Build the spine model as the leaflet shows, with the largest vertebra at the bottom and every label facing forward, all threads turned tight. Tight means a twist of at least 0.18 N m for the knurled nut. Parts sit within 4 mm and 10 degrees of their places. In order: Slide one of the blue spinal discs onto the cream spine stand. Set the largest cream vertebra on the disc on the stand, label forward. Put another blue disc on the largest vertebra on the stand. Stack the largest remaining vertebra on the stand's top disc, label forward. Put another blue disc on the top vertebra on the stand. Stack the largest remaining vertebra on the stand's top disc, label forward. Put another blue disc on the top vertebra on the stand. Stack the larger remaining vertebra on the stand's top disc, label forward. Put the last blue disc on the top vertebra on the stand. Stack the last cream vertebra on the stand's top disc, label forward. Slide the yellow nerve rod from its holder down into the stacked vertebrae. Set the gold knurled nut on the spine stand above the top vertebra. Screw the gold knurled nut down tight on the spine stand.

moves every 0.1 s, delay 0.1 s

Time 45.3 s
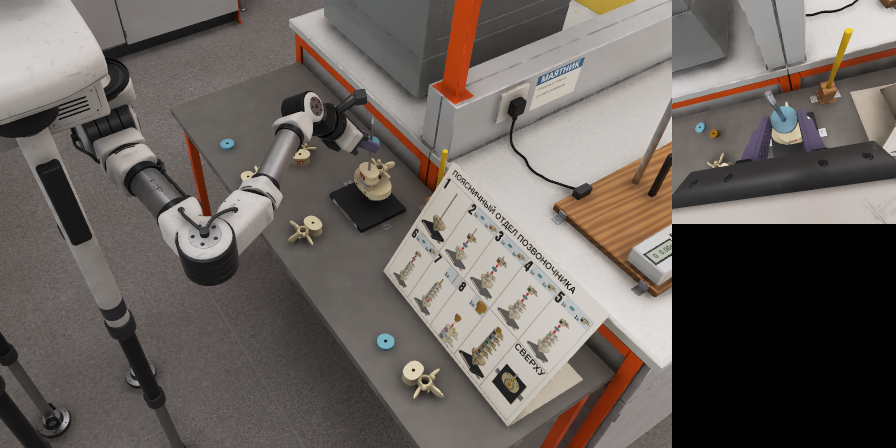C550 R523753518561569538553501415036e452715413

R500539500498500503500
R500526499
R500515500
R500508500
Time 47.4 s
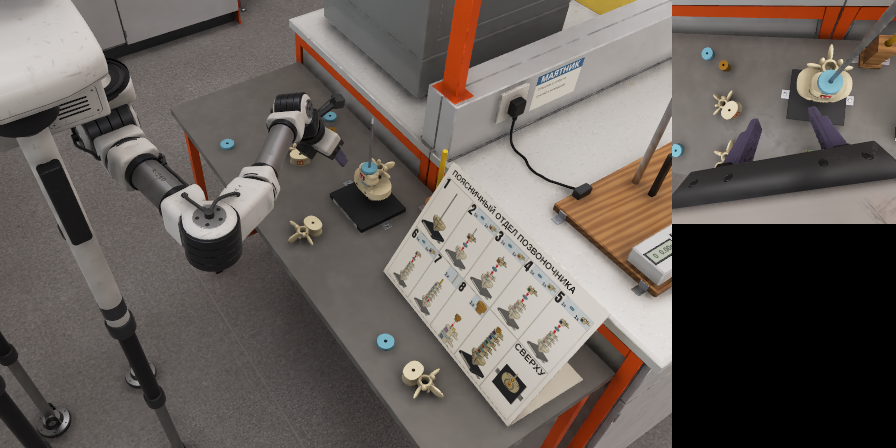C550 R500765524529588537580500440069e454707414

R473520544485478509500
R474520544485478507500
R475520543485478505500
R477521541484478504500
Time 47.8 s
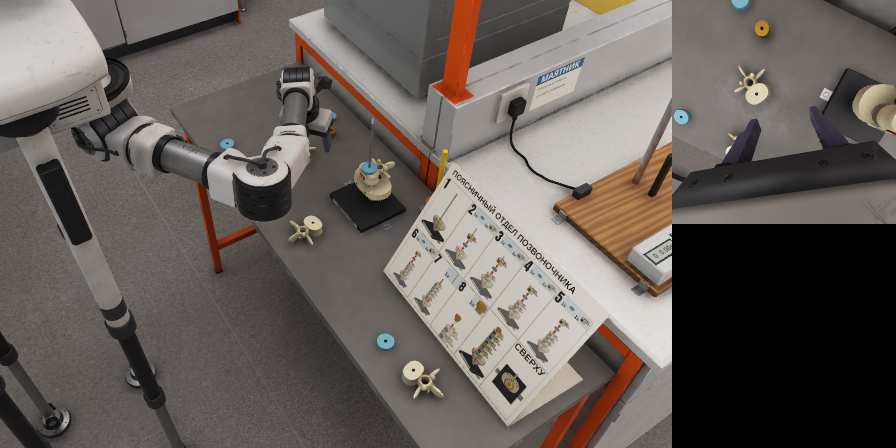C550 R488774543508597523595500469069e473704437

R479523537484478503500
R485524525486481502500
R493523511490486501500
R498515503495493500500
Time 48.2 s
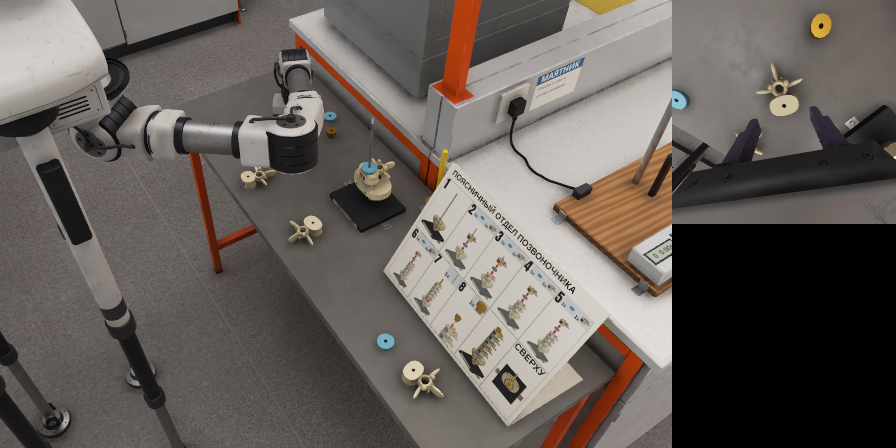C550 R481783555500600503600500498069e484703465

R500506500498498500500
hold
hold
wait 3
R501511500
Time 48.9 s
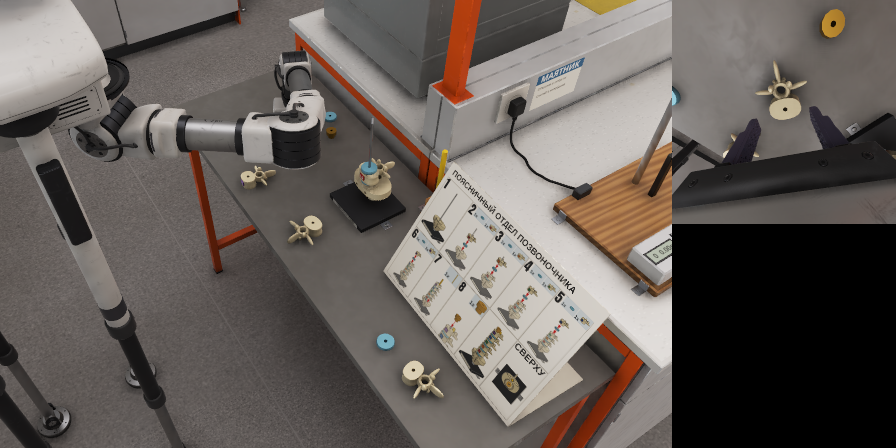C550 R481786556500600500600500501069e485705469

R501521500
R501525500
R501522500
R500518500
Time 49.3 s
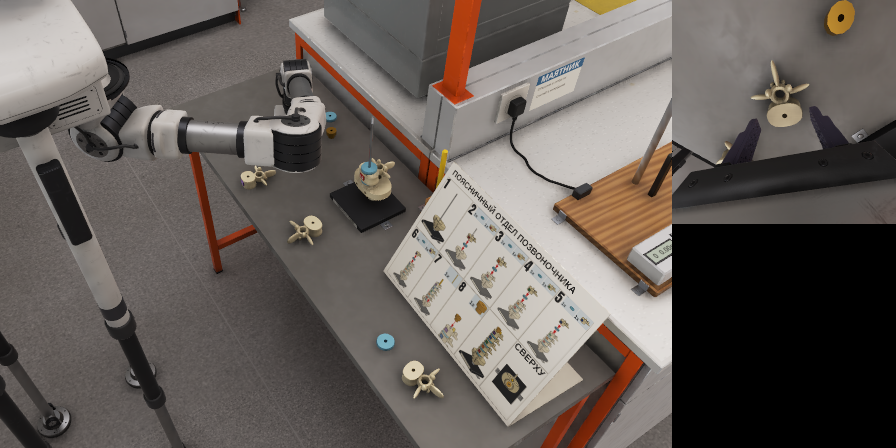C550 R481793556500600500600500501069e485708470

R500515500
R500510500
hold
R500501500
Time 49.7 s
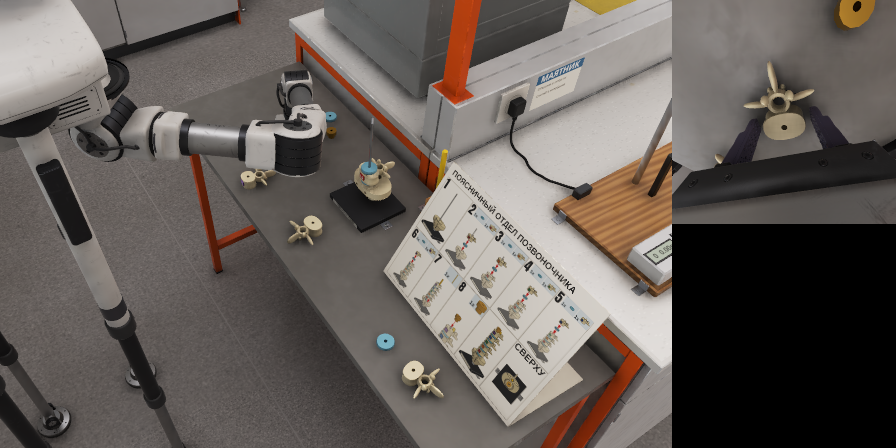C550 R481799556500600500600500501069e485712471

R500500500500501500497
hold
R500500500500500500500
hold
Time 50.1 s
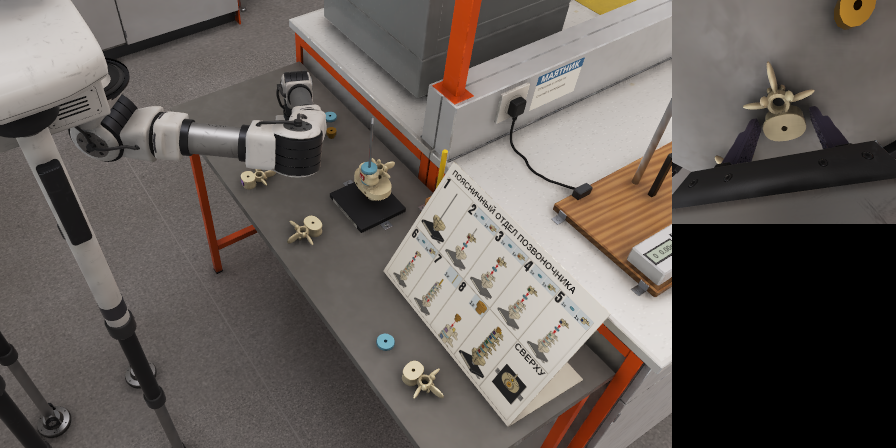C550 R481799556500600500600500501069e485712471

R500500500500500500497
hold
R500500500500500500497
hold
